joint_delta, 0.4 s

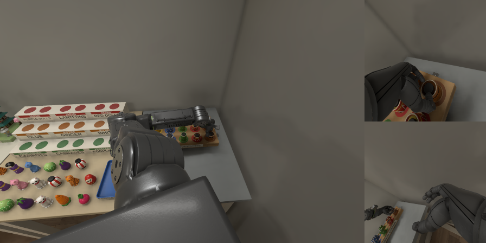R joints -4 50 -47 137 15 -18 111, 309 -3 148, -8 99 -14, 97 4 -25, 55, tips 12 6 104, 20 73 106, 6 73 105, -9 34 55, -18 32 50. L joints -33 57 22 112 36 -60 59, 396 490 63, 8 -15 -99, -75 -66 4, 17, tips 14 -18 91, 14 -59 92, 6 -37 55, -8 -35 48, -19 -34 44. Torso joints 752. Base. Head 69 44. Camera 81 78 626, 26 67 -69, 93 -36 0

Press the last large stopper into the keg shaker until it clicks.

Rt500500500i500500500m500499500r500500499l500500500 L497508465566402412547501t500500499i500498499m500500506r500501506l500501503
